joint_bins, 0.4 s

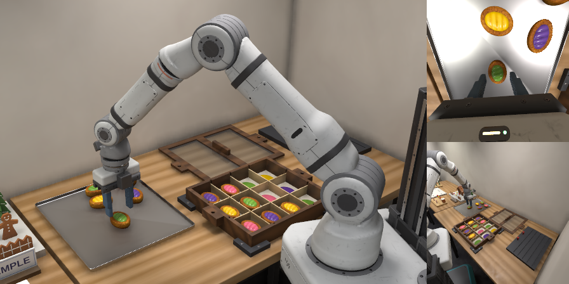R joints 40 43 95 0 42 24, 502 -364 54, 0 1 -100, -90 -44 0, 51. Torso joints 540. Base. Camera 611 861 869, -25 -85 -46, -96 27 1

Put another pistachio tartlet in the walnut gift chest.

128 136 130 128 116 128 111 128 128 128 128
